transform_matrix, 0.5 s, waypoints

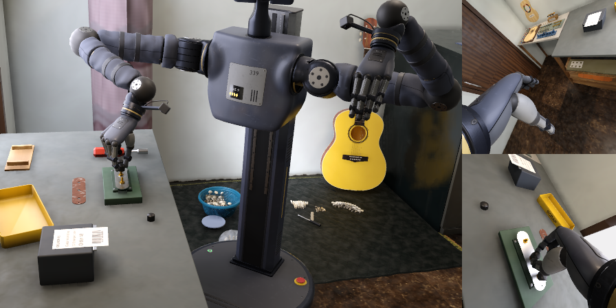R 470 -206 71, 0 0 -100, 99 -16 0, 7, tips 17 30 124, 16 60 125, 6 45 63, -11 43 56, -22 42 51. L 374 410 346, 0 0 -100, -100 0 0, 96, tips 15 12 123, 21 -106 124, 4 -106 125, -13 -107 122, -28 -104 102. Camera 1607 669 740, -83 -39 -40, -45 89 6
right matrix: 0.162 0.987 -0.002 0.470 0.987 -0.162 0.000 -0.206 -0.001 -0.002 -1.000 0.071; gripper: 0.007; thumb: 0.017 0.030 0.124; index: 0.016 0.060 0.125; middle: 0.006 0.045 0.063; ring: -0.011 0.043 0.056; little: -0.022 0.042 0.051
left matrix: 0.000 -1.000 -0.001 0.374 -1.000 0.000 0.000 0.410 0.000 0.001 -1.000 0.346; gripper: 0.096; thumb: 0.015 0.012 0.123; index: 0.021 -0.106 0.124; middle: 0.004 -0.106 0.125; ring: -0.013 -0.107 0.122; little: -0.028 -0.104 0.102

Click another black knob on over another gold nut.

right matrix: 0.161 0.987 -0.004 0.470 0.987 -0.161 -0.001 -0.207 -0.002 -0.004 -1.000 0.065; gripper: 0.000; thumb: 0.016 0.043 0.121; index: 0.018 0.047 0.121
